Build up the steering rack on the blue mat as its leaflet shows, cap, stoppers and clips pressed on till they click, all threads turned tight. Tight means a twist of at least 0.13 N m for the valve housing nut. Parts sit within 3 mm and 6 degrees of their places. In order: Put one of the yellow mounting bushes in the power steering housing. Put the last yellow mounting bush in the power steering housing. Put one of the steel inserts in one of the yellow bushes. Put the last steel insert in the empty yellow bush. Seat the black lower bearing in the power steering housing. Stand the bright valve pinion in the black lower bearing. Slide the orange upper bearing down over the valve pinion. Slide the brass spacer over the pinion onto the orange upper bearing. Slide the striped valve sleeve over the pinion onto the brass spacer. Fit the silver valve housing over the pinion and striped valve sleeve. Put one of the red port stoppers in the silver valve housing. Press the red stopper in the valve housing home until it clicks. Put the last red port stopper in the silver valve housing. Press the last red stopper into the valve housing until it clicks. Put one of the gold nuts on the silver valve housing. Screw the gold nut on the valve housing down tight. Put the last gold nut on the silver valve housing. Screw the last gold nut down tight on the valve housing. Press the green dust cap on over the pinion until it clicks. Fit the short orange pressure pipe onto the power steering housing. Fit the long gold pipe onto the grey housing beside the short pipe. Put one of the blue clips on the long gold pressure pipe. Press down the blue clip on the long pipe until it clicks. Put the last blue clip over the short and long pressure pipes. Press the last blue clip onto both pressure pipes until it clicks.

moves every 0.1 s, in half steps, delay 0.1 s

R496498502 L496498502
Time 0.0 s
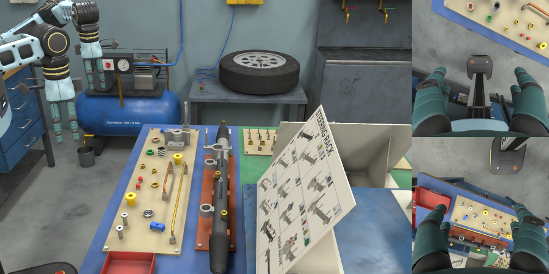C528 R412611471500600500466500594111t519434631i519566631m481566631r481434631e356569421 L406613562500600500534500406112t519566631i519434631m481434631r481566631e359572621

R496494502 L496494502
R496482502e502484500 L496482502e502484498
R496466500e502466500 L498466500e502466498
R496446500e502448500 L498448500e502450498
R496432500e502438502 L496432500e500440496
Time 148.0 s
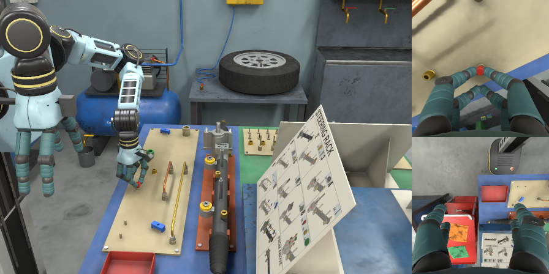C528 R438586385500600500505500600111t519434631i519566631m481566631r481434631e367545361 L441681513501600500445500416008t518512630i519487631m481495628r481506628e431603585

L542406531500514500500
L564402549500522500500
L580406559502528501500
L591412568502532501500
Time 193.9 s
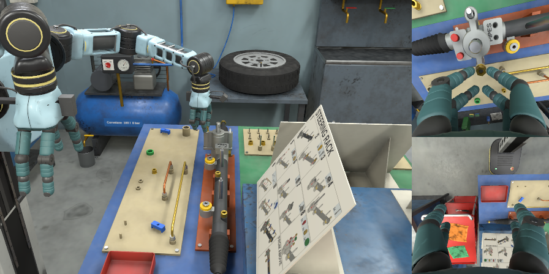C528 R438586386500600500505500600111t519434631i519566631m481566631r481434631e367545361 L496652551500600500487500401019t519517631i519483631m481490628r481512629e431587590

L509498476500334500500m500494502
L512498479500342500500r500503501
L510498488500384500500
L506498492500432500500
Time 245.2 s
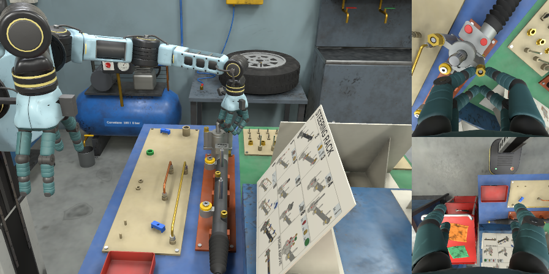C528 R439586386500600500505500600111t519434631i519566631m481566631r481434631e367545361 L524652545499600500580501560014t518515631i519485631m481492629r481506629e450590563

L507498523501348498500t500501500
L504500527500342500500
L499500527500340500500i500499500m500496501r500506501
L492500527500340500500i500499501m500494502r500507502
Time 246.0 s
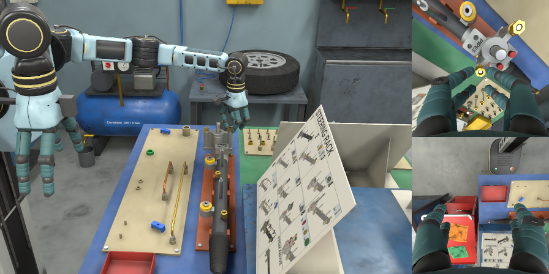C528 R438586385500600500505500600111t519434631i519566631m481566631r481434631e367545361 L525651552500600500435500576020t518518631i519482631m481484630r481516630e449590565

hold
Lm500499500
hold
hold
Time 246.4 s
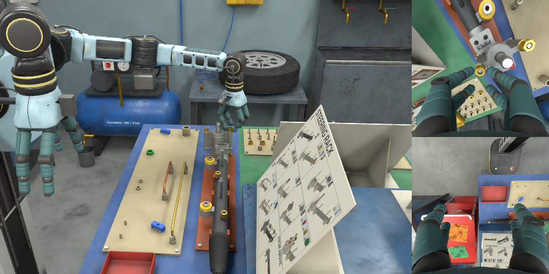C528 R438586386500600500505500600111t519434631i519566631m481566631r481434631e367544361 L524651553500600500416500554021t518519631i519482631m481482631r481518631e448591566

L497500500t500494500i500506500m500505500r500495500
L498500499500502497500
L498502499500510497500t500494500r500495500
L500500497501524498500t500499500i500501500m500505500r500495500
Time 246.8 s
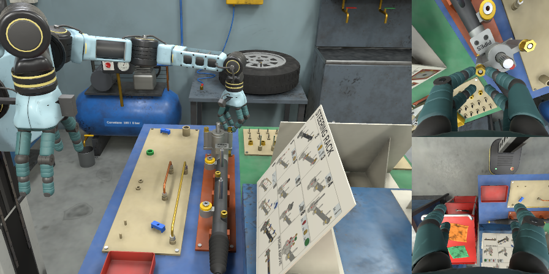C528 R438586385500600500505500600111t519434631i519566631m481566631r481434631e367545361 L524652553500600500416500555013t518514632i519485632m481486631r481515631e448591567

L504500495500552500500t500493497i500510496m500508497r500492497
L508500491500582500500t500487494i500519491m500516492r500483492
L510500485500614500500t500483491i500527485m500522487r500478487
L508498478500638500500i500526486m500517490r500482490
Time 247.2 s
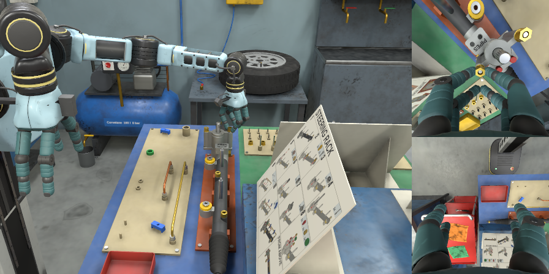C528 R438586386500600500505500600111t519434631i519566631m481566631r481434631e367544361 L525652552500600500436501577010t519513631i519487631m481494628r481506628e449591565

L504498475500652500500t500483492m500517491
L500498474500658500500m500516491
L493496474500660500500
L489496476500660500500
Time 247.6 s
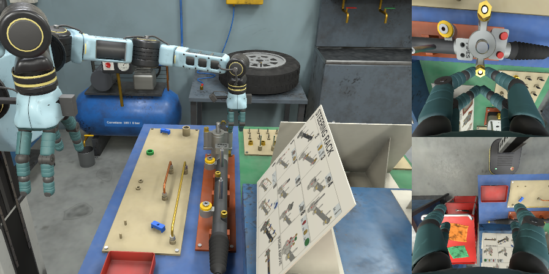C528 R439586386500600500505500600111t519434631i519566631m481566631r481434631e367544361 L526652548500600499510501599009t519512630i519487631m481495628r481505628e450590562

L483498476500662500500
L479498481500654500500
L482498488500614500500
hold
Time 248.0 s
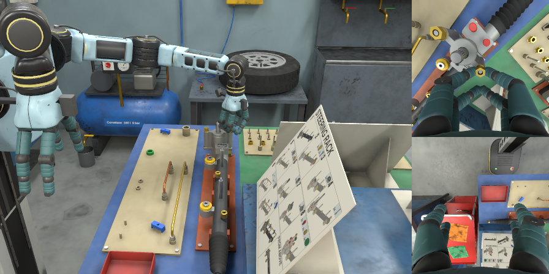C528 R439586386500600500505500600111t519434631i519566631m481566631r481434631e367545361 L524652545500600500581500558009t519512630i519487631m481495628r481505628e450590563

hold
hold
hold
hold
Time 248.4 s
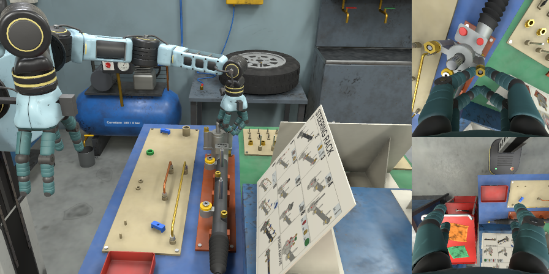C528 R439586386500600500505500600111t519434631i519566631m481566631r481434631e367545361 L523652544499600500591501541009t519512630i519487631m481495628r481505628e449590564

L498496499500492500500t500487495i500520491m500512494r500487494
L500494500500478500500t500496498i500507497m500504498r500496498
L505494504500448500500t500501500i500499500m500499500r500501500
L508494509500414500500t500503500i500497500m500497500r500503500
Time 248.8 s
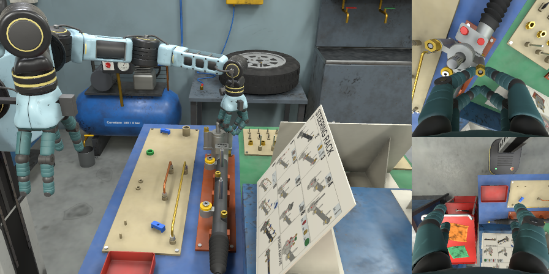C528 R439586386500600500505500600111t519434631i519566631m481566631r481434631e367545361 L523652544499600500588501547011t519513631i519487631m481494628r481506628e449590564

L510496513500382500500t500504500i500496500m500496500r500504500
L509498518500360500500
L507500523501348498500
L503500525501342498500
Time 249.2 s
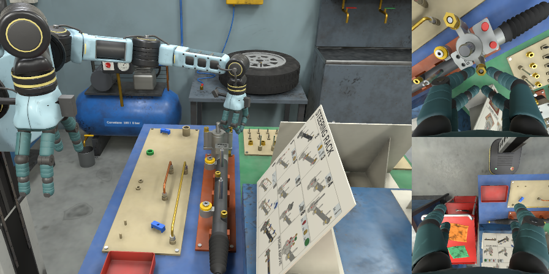C528 R438586385500600500505500600111t519434631i519566631m481566631r481434631e367544361 L525651546499600499545501589019t519518631i519483631m481490628r481510628e450589562

L497500529501340498500t500499500m500498501r500503501
L492498527500340500500t499500500m500495502r500505502
L487498526498340499500t500501500i500499500m500494502r500506502
L482498522498346499500m500494502r500506501
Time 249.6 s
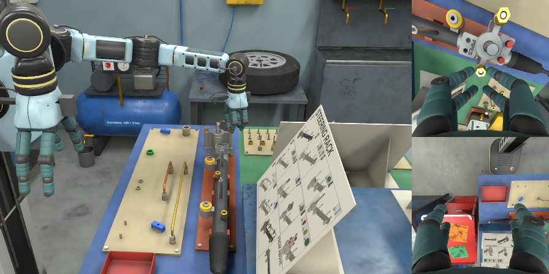C528 R438586385500600500505500600111t519434631i519566631m481566631r481434631e367545361 L525651550500600500462500592019t518517631i519482631m481487629r481513630e450590563

L486498514500386500500r500504501
Lm500497501r500503501
L495498503500472500500
hold
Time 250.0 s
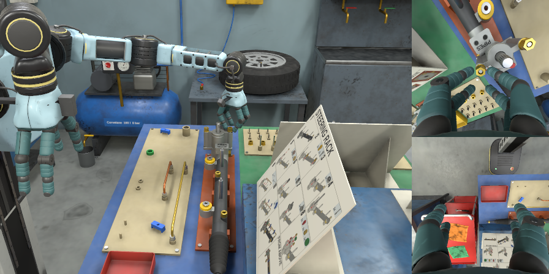C528 R438586386500600500505500600111t519434631i519566631m481566631r481434631e367545361 L524651552500600500418500558021t519519631i519482631m481483631r481517631e448591566

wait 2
L496500502
Lt500496500i500505500m500505500r500495500
L496502502
L496504502499502502500t500496500i500505500r500495500
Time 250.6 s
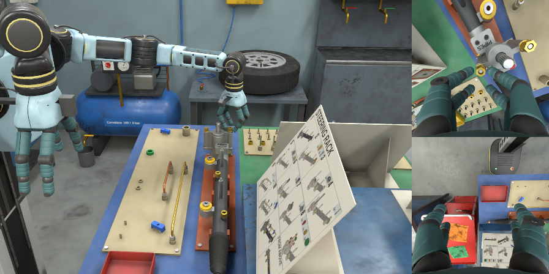C528 R438586385500600500505500600111t519434631i519566631m481566631r481434631e367545361 L524651553501600500416500554021t519519631i519482631m481482631r481518631e448591567

L497502500499510502500t500496500i500505500m500505500r500495500
L498500499500524500500t500496500i500501500
L504500495500552500500t500498499i500505498m500504498r500496498
L508500491500584500500t500492496i500515493m500512494r500487494
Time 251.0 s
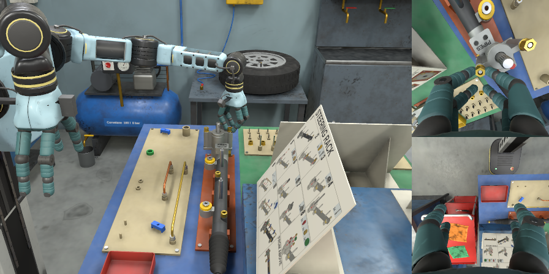C528 R439586385500600500505500600111t519434631i519566631m481566631r481434631e367544361 L524652553500600500418500558012t519514631i519485632m481489631r481512631e448591566

L508500486500614500500t500487493i500524487m500520489r500480488
L506498479500638500500t500485493i500526486m500520489r500480488
L503498477501652498500r500482490
L499498476500658500500i500525487
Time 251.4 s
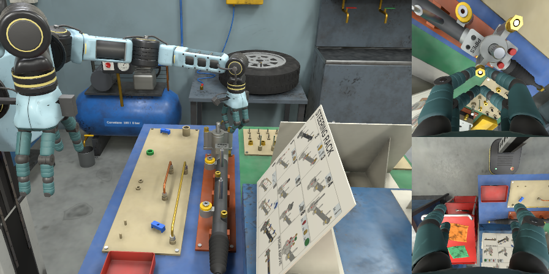C528 R439586385500600500505500600111t519434631i519566631m481566631r481434631e367544361 L525652551500600499450500587010t519513630i519487631m481494628r481505628e450590563

L493498474500660500500
L489498476500662500500
L482498478500662500500
L478496482500654500500
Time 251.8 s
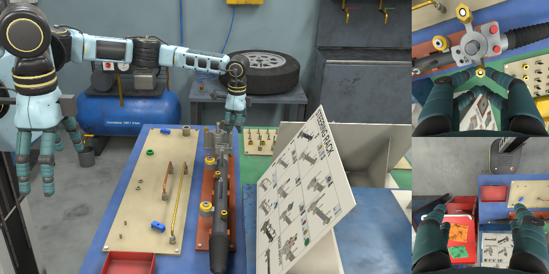C528 R439586385500600500505500600111t519434631i519566631m481566631r481434631e367545361 L526652547499600500531500595009t519513630i519487630m481495628r481505628e450590562

L483498489500612500500
L487498494500566500500
hold
hold
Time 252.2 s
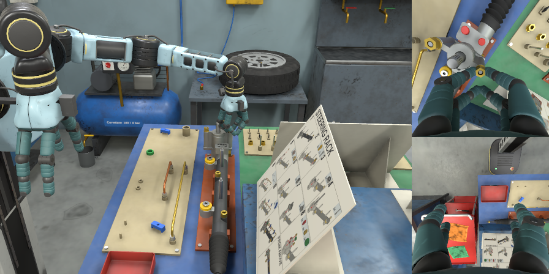C528 R439586386500600500505500600111t519434631i519566631m481566631r481434631e367545361 L523652544500600500589500545009t519513630i519487630m481495628r481505628e449590564

hold
hold
L497496500500492500500t500489495i500519491m500513493r500487493
L499494502500478500500t500496499i500507498m500505498r500495498
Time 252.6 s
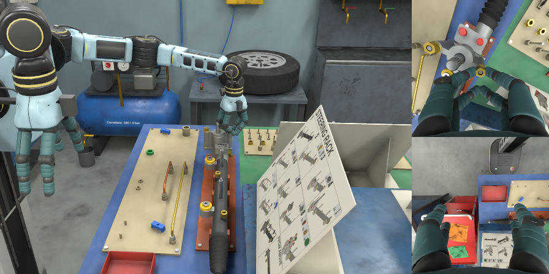C528 R439586386500600500505500600111t519434631i519566631m481566631r481434631e367545361 L523652544500600500591500541009t519513630i519488630m481495628r481505628e449590565

L503494505500448500500t500501500i500499500m500499500r500501500
L508494509500414500500t500503500i500497500m500497500r500503500
L510496513500382500500t500503500i500496500m500497500r500503500
L511498519500360500500
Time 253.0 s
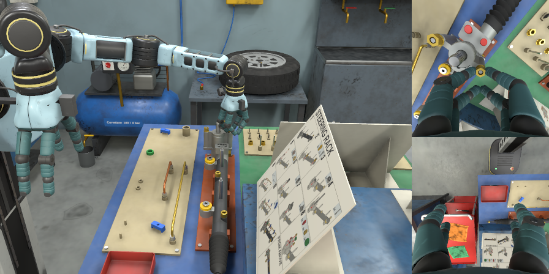C528 R439586386500600500505500600111t519434631i519566631m481566631r481434631e367545361 L524652545499600500580500560014t519515630i519486631m481493629r481507629e450590564

L507500523500348500500m500498500
L504500527501342498500r500501500
L497500526501340498500m500495501r500505501
L492498527501340498500i500499500m500494502r500507502
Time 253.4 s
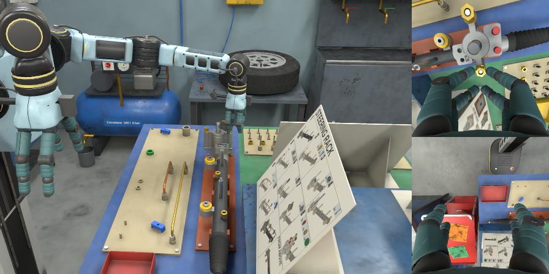C528 R439586385500600500505500600111t519434631i519566631m481566631r481434631e367544361 L526652548499600500515500599018t519517630i519483631m481490628r481509629e450590562

L486498524500338500500t500501501m500493502r500507502
L482498522498346499500r500506502
L486498514498386499500m500496501r500504501
hold
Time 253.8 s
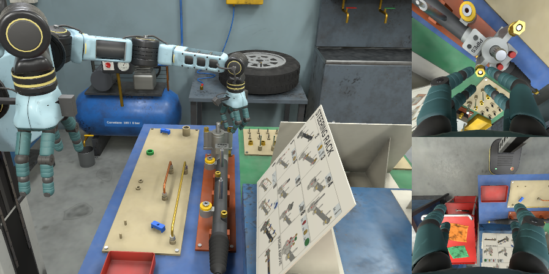C528 R438586385500600500505500600111t519434631i519566631m481566631r481434631e367545361 L524652552500600500435500576020t519518631i519482631m481484630r481516631e449590565

hold
L496500502500490500500
hold
hold
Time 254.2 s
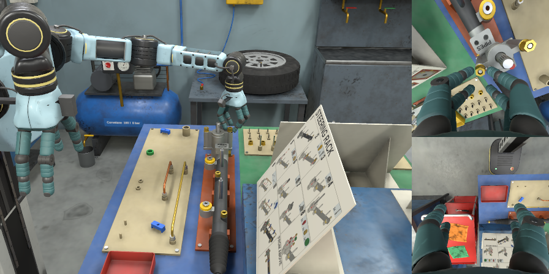C528 R438586386500600500505500600111t519434631i519566631m481566631r481434631e367544361 L524652553500600500416500554020t519518631i519482631m481482631r481518631e448591567

hold
Lt500494500i500505500m500504500r500495500
L497498500500504500500
L500498500500512500500t500494500i500505500m500504500r500495500
L501498498500526500500t500499500i500501500m500504500r500495500
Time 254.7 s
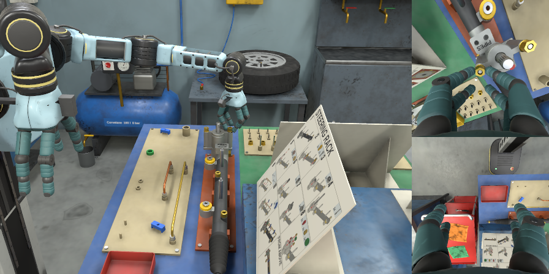C528 R438586386500600500505500600111t519434631i519566631m481566631r481434631e367545361 L524652553500600500416500554014t519514632i519485631m481484631r481515631e448591567

L505500494500552500500m500504500
L508500491500582500500t500494498i500507498m500504499r500495498
L510500485500614500500t500487495i500516493m500513494r500487494
L508498481500638500500t500482491i500525488m500520489r500479488
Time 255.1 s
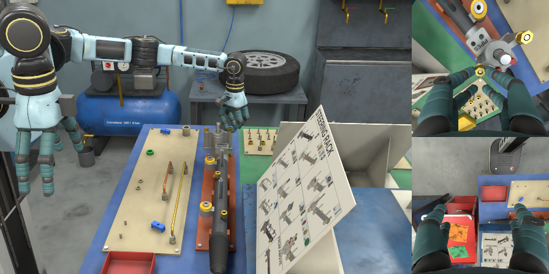C528 R438586386500600500505500600111t519434631i519566631m481566631r481434631e367544361 L524652552500600500431500572013t519514632i519485631m481488631r481511631e449590565

L504498475500652500500t500481491i500526487m500520489r500480489
L500498474500658500500i500526486
L494498472500660500500
L487498474500660500500
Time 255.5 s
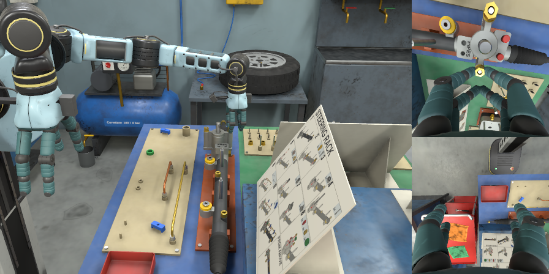C528 R439586386500600500505500600111t519434631i519566631m481566631r481434631e367544361 L526652549500600500500500600009t519512631i519486631m481494628r481504628e450590562

L482496478500662500500
L479496481500654500500
L482496488500614500500
hold
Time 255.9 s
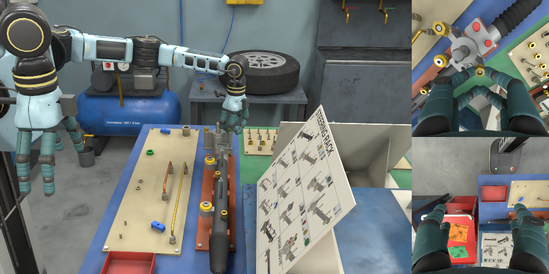C528 R439586386500600500505500600111t519434631i519566631m481566631r481434631e367545361 L524652545500600500576500565009t519512631i519486631m481494628r481504628e450590563

hold
hold
hold
hold
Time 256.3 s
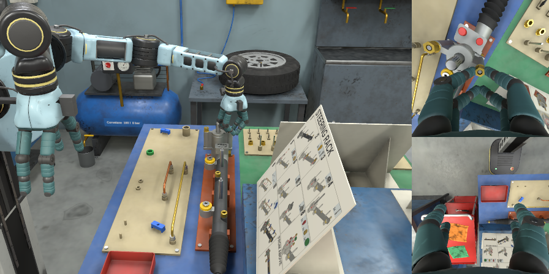C528 R439586386500600500505500600111t519434631i519566631m481566631r481434631e367545361 L523652544500600500591500541009t519512631i519486631m481494628r481504628e449590565

L497496500500492500500t499486494i500520490m500513493r500487493
L499494502500480500500t500495498i500507497m500504498r500496498
L502494504500448500500t500501500i500499500m500499500r500501500
L507494508500414500500t500503500i500497500m500497500r500503500
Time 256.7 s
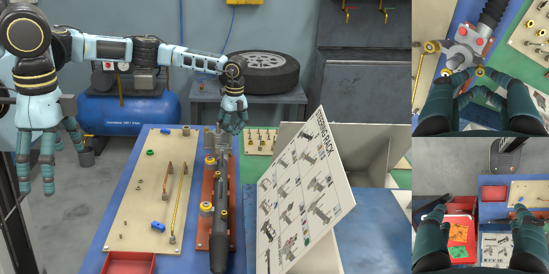C528 R439586386500600500505500600111t519434631i519566631m481566631r481434631e367545361 L523652545500600500590500544010t519512631i519486631m481494628r481505628e449590564

L510496513500382500500t500505500i500495500m500495500r500505500
L509498518500360500500t500505499i500494499m500493501r500508501
L507500523501348498500t500505499i500498500m500493502r500509502
L503500525501342498500t500502500m500494502r500508502
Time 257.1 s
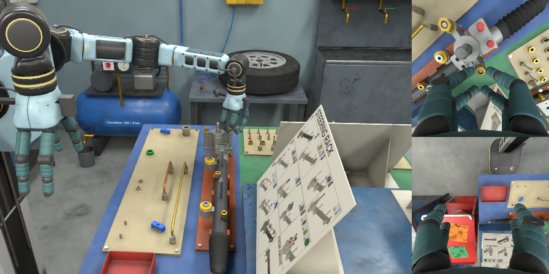C528 R438586385500600500505500600111t519434631i519566631m481566631r481434631e367545361 L525651546499600500562500578018t519516631i519483631m481490628r481508628e450589562

L499500527500340500500m500495502
L493500528500338500500r500503501
L487498526500338500500t500499500r500502501
L482498522500346500500
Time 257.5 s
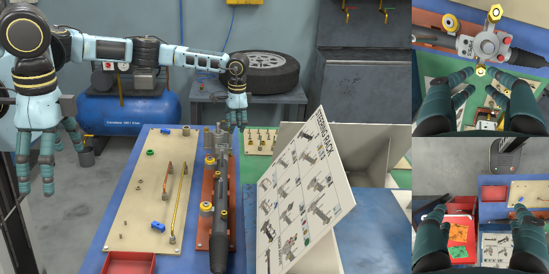C528 R439586385500600500505500600111t519434631i519566631m481566631r481434631e367545361 L526652550500600500472500596022t519519631i519481631m481483631r481517630e450590563

L486498514500388500500
L488498508500434500500
hold
L496500502
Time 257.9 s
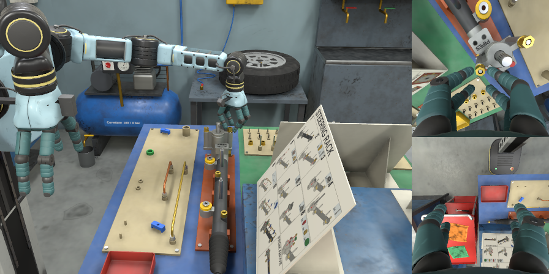C528 R438586386500600500505500600111t519434631i519566631m481566631r481434631e367545361 L524651552500600500420500560021t519519631i519481631m481482631r481518631e449590566

hold
hold
L497500500t500495500i500505500m500505500r500495500
L497502500498504499500
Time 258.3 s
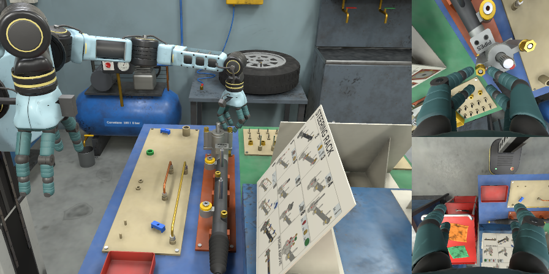C528 R439586385500600500505500600111t519434631i519566631m481566631r481434631e367544361 L524652553500600500416500554021t519519631i519482631m481482631r481518631e448591566

L498502499498512499500t500495500i500505500m500505500r500495500
L501500498498524499500t500495500i500505500m500505500r500495500
L504500495500552500500t500497499i500504499m500504499r500496499
L508498491501582498500t500491496i500514494m500513494r500487494
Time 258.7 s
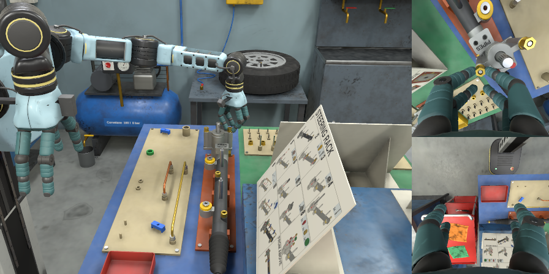C528 R438586386500600500505500600111t519434631i519566631m481566631r481434631e367544361 L524652552500600499420500561012t519514632i519486632m481488631r481512631e448591566

L508500483501614498500t500486493i500523488m500520489r500480489
L508500481500638500500t500484492i500525486m500520488r500480488
L503498477500652500500t500483492i500525487m500517490r500482490
L500498474500658500500m500517491r500483491
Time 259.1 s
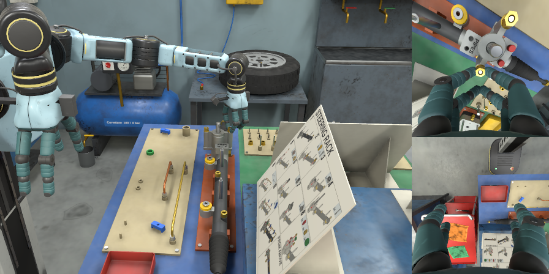C528 R439586386500600500505500600111t519434631i519566631m481566631r481434631e367544361 L526652550500600500469500595009t519513630i519487630m481495628r481505628e450590563

L494496475500660500500
L489498476500660500500
L483498479500662500500
L481498482500654500500
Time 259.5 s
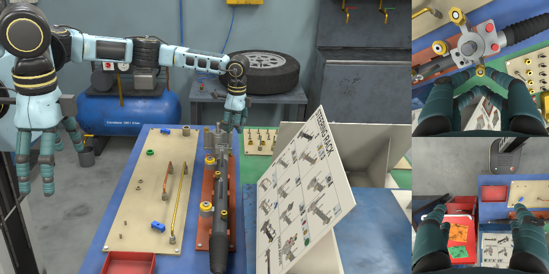C528 R439586386500600500505500600111t519434631i519566631m481566631r481434631e367545361 L525652546499600500551500586009t519512630i519487631m481495628r481505628e450590562

L482498488500614500500
hold
hold
L496496499
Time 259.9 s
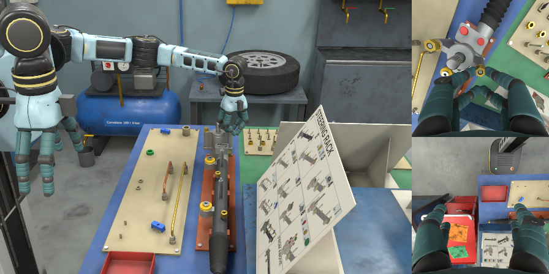C528 R438586386500600500505500600111t519434631i519566631m481566631r481434631e367545361 L523652544500600500590500545009t519512630i519487631m481495628r481505628e449590564

hold
hold
L497496500500492500500t500488495i500519491m500513493r500487493
L499494502500480500500t500496499i500507498m500504498r500495498
L505494504500448500500t500501500i500499500m500499500r500501500
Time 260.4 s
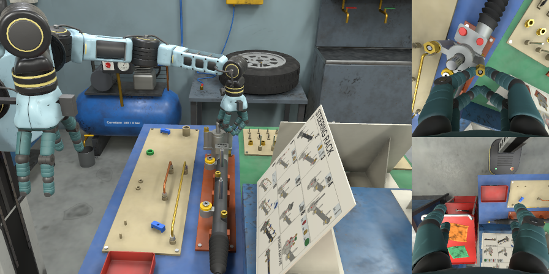C528 R439586386500600500505500600111t519434631i519566631m481566631r481434631e367545361 L523652544499600500591500542009t519513630i519487631m481495628r481505628e449590564

L508496509500414500500t500503500i500497500m500497500r500503500
L510496513500382500500t500504500i500496500m500496500r500504500
L511498519500360500500
L507500523500348500500
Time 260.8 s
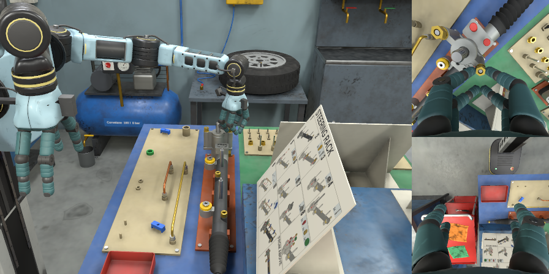C528 R438586385500600500505500600111t519434631i519566631m481566631r481434631e367545361 L524652545499600500575501566015t519515631i519485631m481492629r481508629e450589562

L503500525501342498500
L497500526501340498500m500495501r500505501
L492498527501340498500m500494502r500507502
L487498526500338500500t500501500i500499500m500493502r500507502
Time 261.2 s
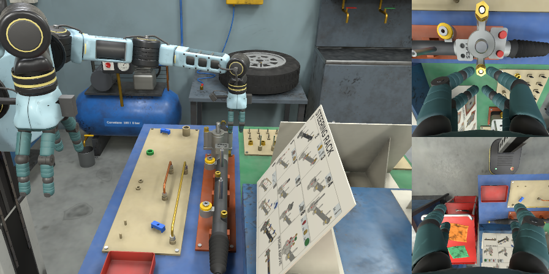C528 R439586385500600500505500600111t519434631i519566631m481566631r481434631e367545361 L526652549500600500494500600019t519518631i519482631m481489629r481511629e450590562

L484498523500346500500
L485498516498386499500r500503501
Lm500498501
hold
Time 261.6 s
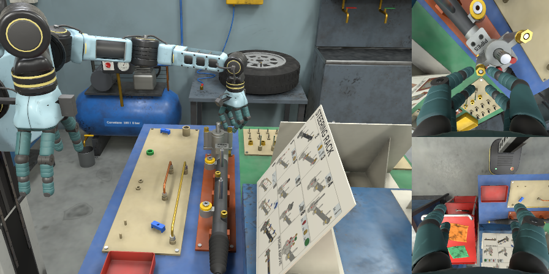C528 R438586385500600500505500600111t519434631i519566631m481566631r481434631e367545361 L524651552500600500428500570021t519518631i519482631m481483630r481517631e449590566

hold
Lr500501500
hold
L497500500t499496500i500505500m500505500r500495500
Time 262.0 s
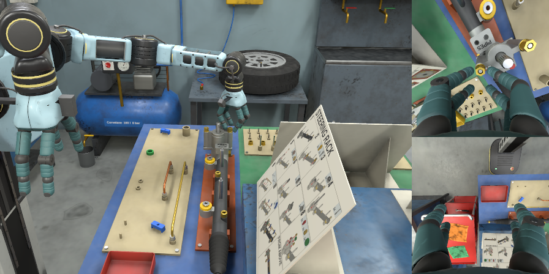C528 R438586386500600500505500600111t519434631i519566631m481566631r481434631e367545361 L524651553501600500416501554021t519518631i519481631m481481631r481518631e448591567

Lr500495500
L498502499500502503500t500496500i500505500m500506500
L500502497500510503500t500495500i500505500m500506500r500495500
L501500496502524501500t500499500i500501500m500502500r500498500
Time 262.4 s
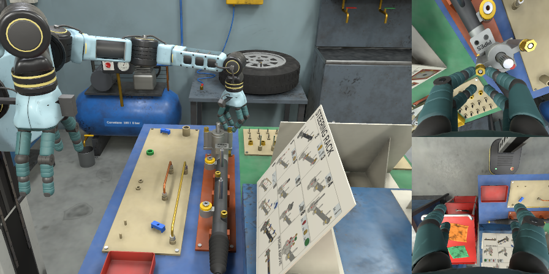C528 R438586386500600500505500600111t519434631i519566631m481566631r481434631e367544361 L524652553500600500416500555013t518515631i519485631m481487631r481514631e448591567

L505500494500552500500t500494498i500510496m500509496r500491497
L506500489500582500500t500488494i500520490m500517491r500483491
L508500486500614500500t500483492i500526486m500522487r500478487
L508498481500638500500t500484492i500524487m500517490r500483490
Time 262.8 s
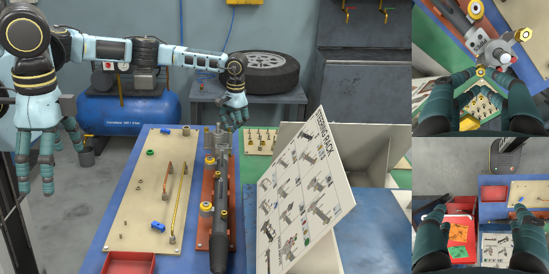C528 R438586386500600500505500600111t519434631i519566631m481566631r481434631e367544361 L525652552499600500436500577010t519513630i519487631m481494628r481506628e449590564

L504498475500652500500t500484493i500525487m500517491r500483491
L500498474500658500500
L494498475498660499500
L489498476498660499500
